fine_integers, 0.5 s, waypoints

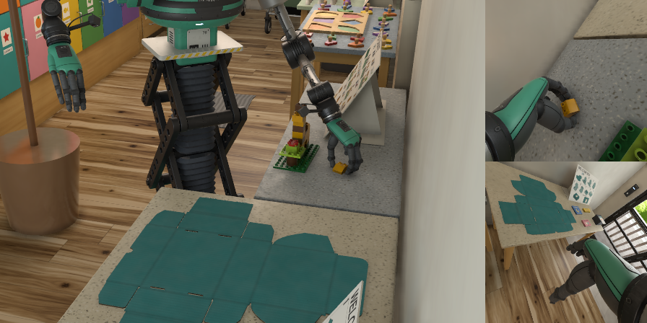R 330 -461 266, 0 0 -100, 100 0 0, 96, tips 15 -12 123, 21 106 124, 4 106 125, -13 107 122, -28 104 102. L 513 242 15, 1 -1 -100, -93 -36 -1, 42, tips 15 -17 124, 23 -75 126, 6 -75 125, -10 -41 66, -21 -39 60. Base. Camera 1891 -763 843, -81 40 -44, 44 90 2
32991,-46052,26637,-22205,-22212,-22,9600,1493,-1203,12306,2112,10565,12424,394,10633,12532,-1255,10668,12163,-2815,10436,10223,51331,24167,1475,25903,-17700,274,4245,1487,-1734,12437,2343,-7470,12576,643,-7488,12535,-957,-4067,6618,-2131,-3903,5957,0,0,0

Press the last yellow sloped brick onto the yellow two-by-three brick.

32991,-46052,26637,-22204,-22211,-19,9600,1492,-1200,12307,2112,10562,12425,393,10631,12533,-1256,10666,12164,-2815,10434,10224,51342,24177,1410,25903,-17699,273,1544,1505,-2515,12451,2344,-6318,12579,640,-6530,12534,-959,-4063,6571,-2127,-3905,5936,-4,6,-1
